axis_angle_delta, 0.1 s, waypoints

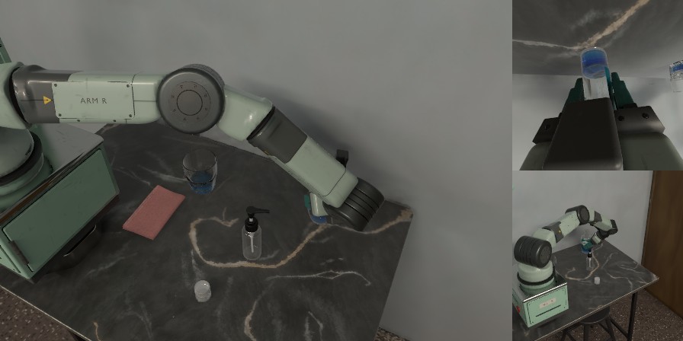R 500 329 57, -43 56 -71, -80 -60 0, 50. Camera 660 -285 742, -34 64 -69, 89 46 -1

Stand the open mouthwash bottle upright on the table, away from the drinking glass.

position: 0.1 0.0 -0.3; rotation: -0.40 -0.89 -0.23 0.2; gripper: 4.0
